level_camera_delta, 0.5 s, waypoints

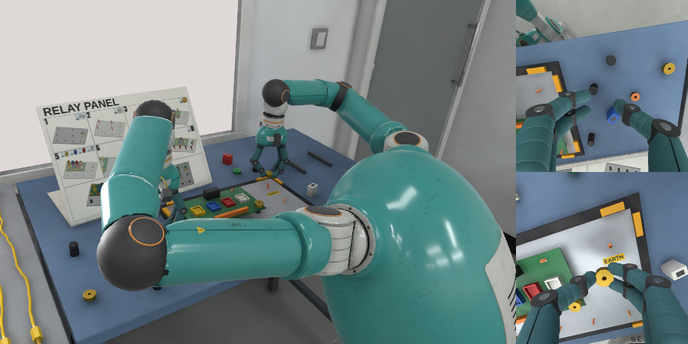R 72 541 1053, 1 100 0, 93 -1 36, 13, tips 0 -15 144, 12 15 146, -12 15 146. L -168 506 706, -1 100 1, -91 0 -41, 29, tips 0 24 145, 12 -23 146, -12 -22 146. Base. Camera 623, 4 46 89, 100 -8 0

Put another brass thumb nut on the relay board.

R500500500500500500487t500519490i500484493m500484494 L501500500500500500499t500500500i500499500m500500500 B543502607
